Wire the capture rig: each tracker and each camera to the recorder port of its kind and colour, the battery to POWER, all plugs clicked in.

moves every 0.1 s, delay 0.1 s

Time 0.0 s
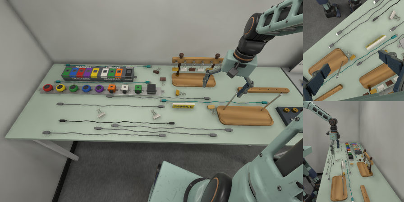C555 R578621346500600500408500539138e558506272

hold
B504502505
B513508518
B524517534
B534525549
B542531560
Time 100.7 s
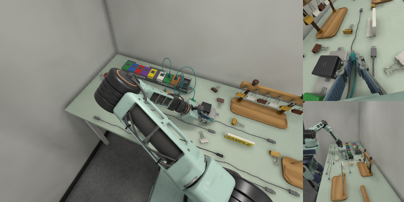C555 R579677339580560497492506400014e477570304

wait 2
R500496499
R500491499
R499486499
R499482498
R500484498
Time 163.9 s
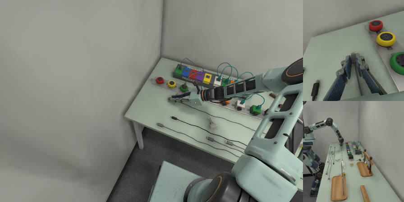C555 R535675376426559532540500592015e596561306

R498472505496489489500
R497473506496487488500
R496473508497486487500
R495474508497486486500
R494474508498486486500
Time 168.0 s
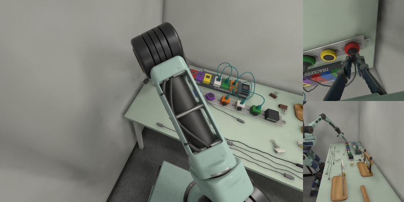C555 R513663413523582553409499541015e501547312

R500505499
R501505499
hold
hold
R501506499
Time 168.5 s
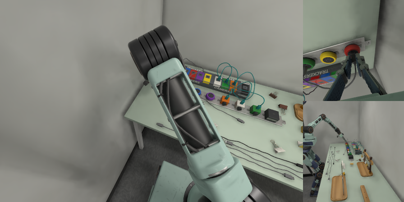C555 R513665413523581553409499541015e499548312

R501509499498501500500
R501513498497501500500
R502517497496500500500
R502518496496500501500
R502517495
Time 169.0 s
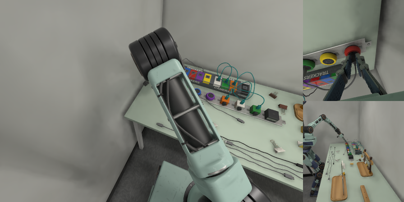C555 R513667414523582552409499542015e500549313

R502514496
R501509497497500500500
R501505498499500500500
R500502499
hold
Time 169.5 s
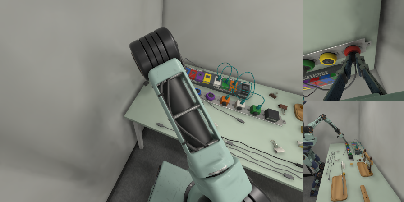C555 R513667413523582553409499541015e499549312

hold
R500500500
R500499500500500500515
hold
hold
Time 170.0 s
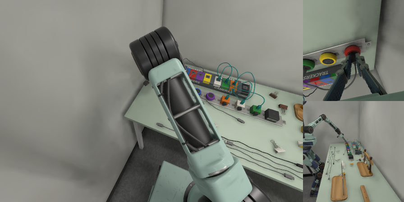C555 R513667413523582552409499541015e500549312

hold
hold
R499498499
R498494497
R497487493
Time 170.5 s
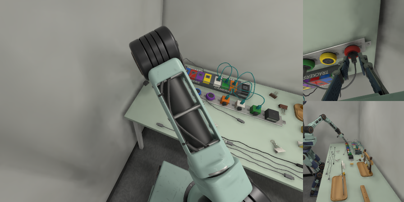C555 R513666413523582552409499541030e500549312

R496479490
R497472488499499500500
R499467488497498501503
R510467487494495502500
R521468486490491503500
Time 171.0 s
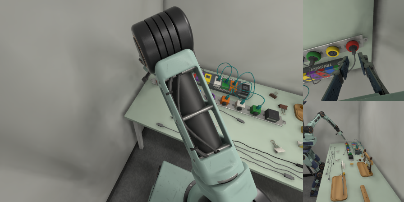C555 R511654408522583552408499540032e503538306

R532472483488488504500
R538476480487487504500
R540482478487486504500
R541486478486486503504
R542490478486487502500
